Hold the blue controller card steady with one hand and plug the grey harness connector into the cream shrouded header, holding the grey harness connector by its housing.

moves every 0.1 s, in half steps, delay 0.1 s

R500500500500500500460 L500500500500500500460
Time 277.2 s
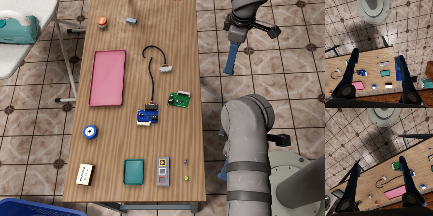C565 R540702388500600500463500407124e592652452 L530697306500600500464500407124e529635223

R496502501500508500460 L497502503499492501460
R491504503500518500460 L491506508500482503460
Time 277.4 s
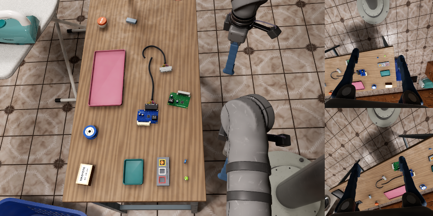C565 R540702389500600500463500407120e592652452 L529697306500600500464500407124e529635223

R480510508503540500460 L478512518500460508500
R470516512506562500468 L465520527501436513460
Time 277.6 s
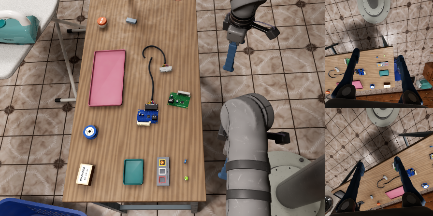C565 R539702389500600500455500411080e591653452 L528698307499600500472499404098e529636224

R463522516507582502500 L454524535501416518460
R457526518507594502500 L448526541504404521460
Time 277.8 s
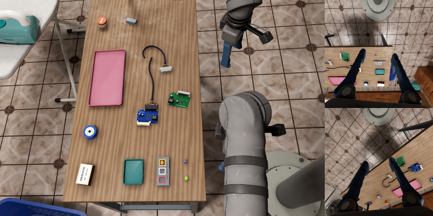C565 R536704390500600502437502423066e589654451 L525700310494600499495498400084e528637227

R455526520507598504500 L448528543508400523460
R453526520508600506500 L446528545511398523460e484534550
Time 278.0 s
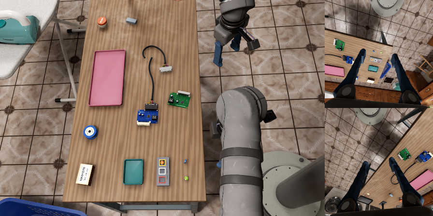C565 R532706392501600504417503444066e587656450 L520702314488599497523500403066e526638232

R453526520508600506500 L445530543515398525460e484540550
R453528520507600507500 L445528543516400526460e487540550
